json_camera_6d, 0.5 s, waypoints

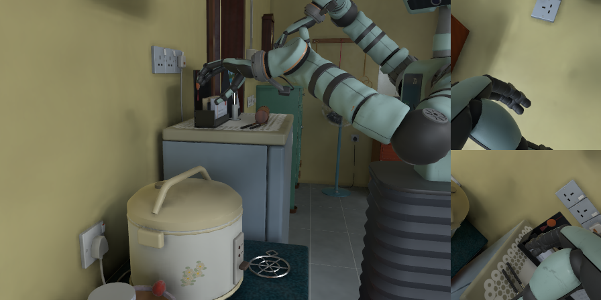R 198 -271 1047, 0 98 21, -97 -4 22, 81, tips 13 -10 103, 18 89 104, 3 90 105. L -34 -136 826, -74 66 14, 55 71 -43, 55, tips 13 -5 105, 18 -73 106, 4 -73 105. Camera 527, 0 -98 -21
{"right": {"position": [0.198, -0.271, 1.047], "rotation": [-0.224, 0.204, -0.953, -0.975, -0.044, 0.220], "gripper": 0.081, "thumb": [0.013, -0.010, 0.103], "index": [0.018, 0.089, 0.104], "middle": [0.003, 0.090, 0.105]}, "left": {"position": [-0.034, -0.136, 0.826], "rotation": [0.387, 0.243, 0.889, 0.551, 0.712, -0.434], "gripper": 0.055, "thumb": [0.013, -0.005, 0.105], "index": [0.018, -0.073, 0.106], "middle": [0.004, -0.073, 0.105]}}

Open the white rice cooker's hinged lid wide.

{"right": {"position": [0.198, -0.272, 1.046], "rotation": [-0.224, 0.204, -0.953, -0.975, -0.046, 0.219], "gripper": 0.081, "thumb": [0.013, -0.010, 0.103], "index": [0.018, 0.089, 0.104], "middle": [0.003, 0.090, 0.105]}, "left": {"position": [-0.035, -0.013, 0.852], "rotation": [0.387, 0.244, 0.889, 0.551, 0.712, -0.435], "gripper": 0.055, "thumb": [0.013, -0.005, 0.105], "index": [0.018, -0.073, 0.106], "middle": [0.004, -0.073, 0.105]}}
